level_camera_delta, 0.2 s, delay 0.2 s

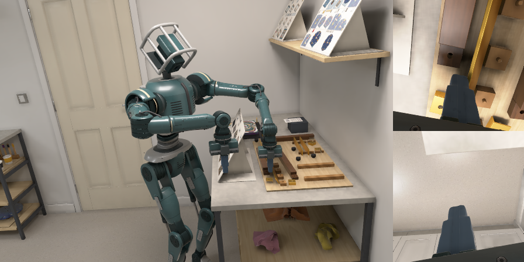R 57 568 1127, -1 100 -8, 100 1 9, 0. L 292 723 1388, 0 100 -1, 100 0 -9, 0. Base. Camera 770, -3 33 94, 99 11 0

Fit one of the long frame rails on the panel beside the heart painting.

R500500500500500500501 L511496499500500500500 B500500500
